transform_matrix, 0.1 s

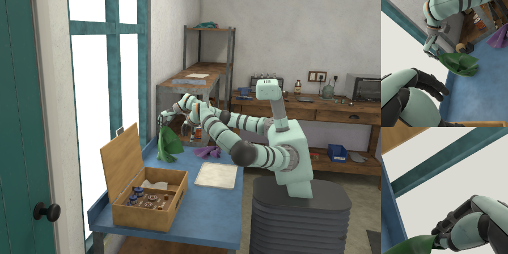R 733 -123 240, 35 -7 -93, 85 44 29, 0, tips 11 33 105, 19 40 105, 3 38 105. L 533 160 281, 12 -17 -98, -57 80 -21, 48, tips 12 -9 104, 18 -69 105, 3 -70 105. Base. Camera 290 1589 758, 16 -95 -28, -98 -17 3
right matrix: -0.393 0.849 0.354 0.733 0.893 0.444 -0.072 -0.123 -0.218 0.288 -0.933 0.240; gripper: 0.000; thumb: 0.011 0.033 0.105; index: 0.019 0.040 0.105; middle: 0.003 0.038 0.105
left matrix: -0.816 -0.566 0.119 0.533 -0.578 0.797 -0.172 0.160 0.002 -0.209 -0.978 0.281; gripper: 0.048; thumb: 0.012 -0.009 0.104; index: 0.018 -0.069 0.105; middle: 0.003 -0.070 0.105
base: 0.000 0.000 0.000

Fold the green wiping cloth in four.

right matrix: -0.330 0.877 0.349 0.719 0.925 0.374 -0.064 -0.114 -0.187 0.302 -0.935 0.268; thumb: 0.015 0.057 0.095; index: 0.015 0.025 0.097; middle: 0.004 0.033 0.102
left matrix: -0.816 -0.566 0.120 0.533 -0.578 0.798 -0.171 0.160 0.002 -0.209 -0.978 0.281; thumb: 0.013 -0.010 0.104; middle: 0.003 -0.070 0.106
